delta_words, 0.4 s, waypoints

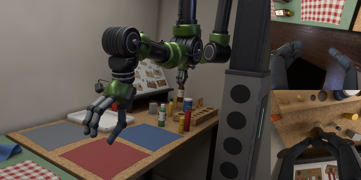R 322 231 1552, 0 100 0, -66 0 -75, 13, tips 0 -16 145, 12 16 146, -12 14 146. L -69 224 558, -32 86 -40, 53 52 67, 60, tips 0 39 145, 12 -38 146, -12 -38 146. Base. Camera 1226, 1 19 98, 100 -6 0

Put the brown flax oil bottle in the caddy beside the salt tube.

R left 17 up 52 near 36 ccw 1 close 13t500515494i500489496m500488495 L right 0 open 1t500500500i500500500m500500500 B500500500
